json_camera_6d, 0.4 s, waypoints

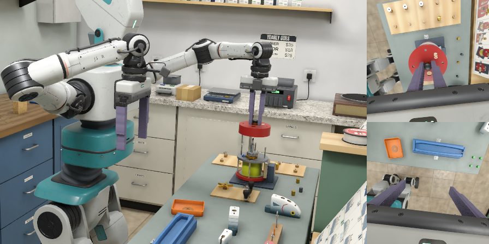R -139 48 1409, -5 97 23, -33 20 -92, 128. L 264 -4 1891, -6 97 24, 95 13 -28, 21. Base. Camera 654, 5 -97 -23
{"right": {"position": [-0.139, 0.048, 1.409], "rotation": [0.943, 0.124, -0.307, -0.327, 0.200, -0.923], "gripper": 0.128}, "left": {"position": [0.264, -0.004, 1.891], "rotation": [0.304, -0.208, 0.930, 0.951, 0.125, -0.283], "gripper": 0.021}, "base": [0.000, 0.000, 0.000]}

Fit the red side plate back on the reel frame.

{"right": {"position": [-0.140, 0.048, 1.409], "rotation": [0.943, 0.124, -0.307, -0.327, 0.201, -0.923], "gripper": 0.128}, "left": {"position": [0.264, 0.033, 1.899], "rotation": [0.304, -0.208, 0.930, 0.951, 0.119, -0.285], "gripper": 0.010}, "base": [0.000, 0.000, 0.000]}
